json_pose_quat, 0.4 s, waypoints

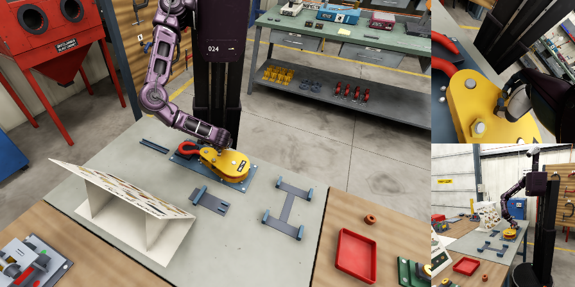R 247 2 61, 0 0 -100, -96 26 0, 7, tips 15 26 90, 15 53 91, 5 36 59, -8 34 53, -17 33 48. Base. Camera 918 -58 787, -70 4 -71, 4 100 2
{"arm": {"position": [0.247, 0.002, 0.061], "rotation": [0.000, 0.607, -0.795, 0.001], "gripper": 0.007, "thumb": [0.015, 0.026, 0.090], "index": [0.015, 0.053, 0.091], "middle": [0.005, 0.036, 0.059], "ring": [-0.008, 0.034, 0.053], "little": [-0.017, 0.033, 0.048]}, "base": [0.000, 0.000, 0.000]}

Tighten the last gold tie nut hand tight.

{"arm": {"position": [0.246, 0.002, 0.061], "rotation": [-0.003, 0.188, -0.982, -0.001], "gripper": 0.000, "thumb": [0.017, 0.042, 0.081], "index": [0.019, 0.035, 0.081], "middle": [0.005, 0.037, 0.054], "ring": [-0.008, 0.034, 0.050], "little": [-0.017, 0.033, 0.046]}}
